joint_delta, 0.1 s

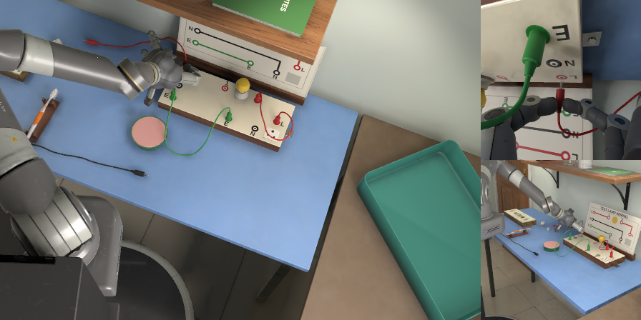R joints -40 74 -59 122 151 39 162, 647 -219 78, 62 -46 -64, 56 83 -5, 6, tips 0 -17 157, 30 124 158, 0 12 161, -30 125 157. Torso joints 763. Base. Camera -256 -244 1410, 42 -9 -90, 1 -99 11

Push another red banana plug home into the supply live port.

R497513500501514511497494t500513493i500503497m500476483r500500500 B500500500
